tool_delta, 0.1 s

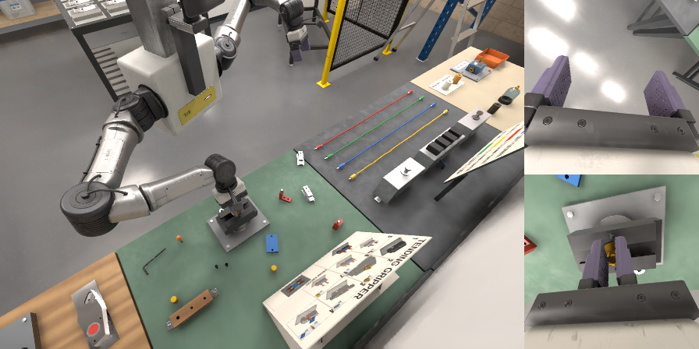R -90 742 393, 22 93 -29, -81 1 -59, 13. L 174 573 1084, 34 92 -18, -41 -3 -91, 94. Base. Camera 868, 0 81 59, 100 0 0

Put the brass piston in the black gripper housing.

R499500502500500500488 L500500500 B500500500
